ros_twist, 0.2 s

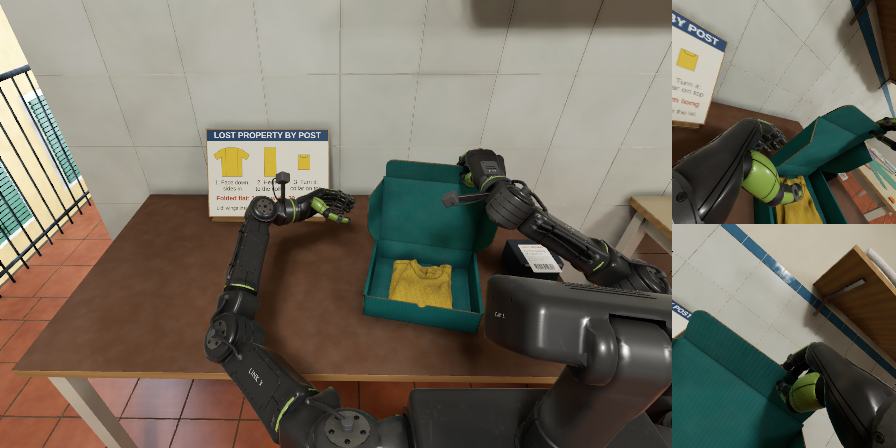R 620 -66 1141, 75 0 -67, 67 -1 75, 0, tips 18 48 120, 24 60 125, 4 57 125, -13 54 122, -28 57 109. L 621 207 1038, -15 -94 -30, -99 16 -1, 61, tips 15 -9 124, 21 -85 125, 4 -85 125, -13 -86 122, -28 -88 109. Base. Camera -155 229 1572, 80 1 -60, 1 -100 -1

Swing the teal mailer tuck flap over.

right_twist: {linear: {x: 0.004, y: 0.003, z: 0.000}, angular: {x: 0.00, y: 0.00, z: 0.00}}
right_gripper: {position: 0.000}
right_thumb: {thumb_x: 0.000, thumb_y: 0.000, thumb_z: 0.000}
right_index: {index_x: 0.000, index_y: 0.000, index_z: 0.000}
right_middle: {middle_x: 0.000, middle_y: 0.000, middle_z: 0.000}
right_ring: {ring_x: 0.000, ring_y: 0.000, ring_z: 0.000}
right_little: {little_x: 0.000, little_y: 0.000, little_z: 0.000}
left_twist: {linear: {x: 0.000, y: 0.000, z: 0.000}, angular: {x: 0.00, y: 0.00, z: 0.00}}
left_gripper: {position: 0.061}
left_thumb: {thumb_x: 0.000, thumb_y: 0.000, thumb_z: 0.000}
left_index: {index_x: 0.000, index_y: 0.000, index_z: 0.000}
left_middle: {middle_x: 0.000, middle_y: 0.000, middle_z: 0.000}
left_ring: {ring_x: 0.000, ring_y: 0.000, ring_z: 0.000}
left_little: {little_x: 0.000, little_y: 0.000, little_z: 0.000}
cmd_vel: {linear: {x: 0.000, y: 0.000}, angular: {z: 0.00}}
